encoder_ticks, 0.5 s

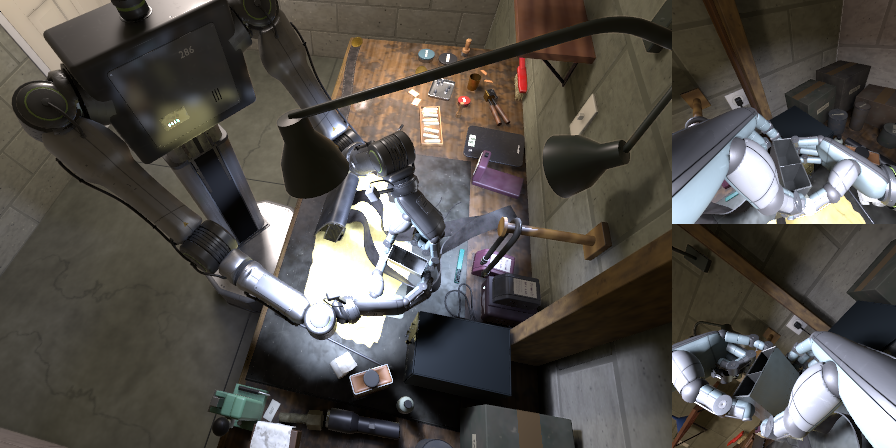R joints 51 -5 40 95 -54 -3, 773 156 1097, -31 95 0, 95 31 0, 81, tips 18 3 148, 25 101 149, 5 102 149, -15 101 145, -33 102 130. L joints 45 8 99 10 -99 42, 772 151 1141, 12 -37 -92, -95 -31 0, 55, tips 17 -5 148, 18 -102 149, 8 -54 75, -12 -51 67, -26 -49 60. Torso joints 862. Camera 937 -168 1886, -40 30 -87, 66 75 -5
2627,1994,2504,3124,1431,2013,81,18,3,148,25,101,149,5,102,149,-15,101,145,-33,102,130,2563,2138,3170,2156,926,2526,55,17,-5,148,18,-102,149,8,-54,75,-12,-51,67,-26,-49,60,862

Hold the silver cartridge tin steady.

2627,1994,2503,3125,1431,2012,66,19,24,148,25,91,148,5,96,148,-15,98,145,-33,100,130,2563,2138,3170,2156,924,2526,57,17,-4,148,18,-104,149,7,-53,75,-12,-50,67,-26,-49,60,862
